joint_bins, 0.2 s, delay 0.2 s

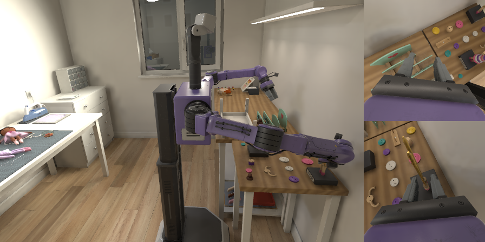R joints 88 32 69 57 135 60 -96, 669 -131 885, 17 72 -68, 97 -23 0, 33. L joints 128 82 59 93 91 77 -54, 558 424 1045, 45 -36 -82, -63 -78 0, 50. Torso joints 732. Base. Camera 134 -1096 1482, -14 92 -37, 99 13 -5

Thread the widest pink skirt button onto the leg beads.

157 120 106 150 119 99 196 145 128 128 128 128 128 128 128 136 129 128 128 128
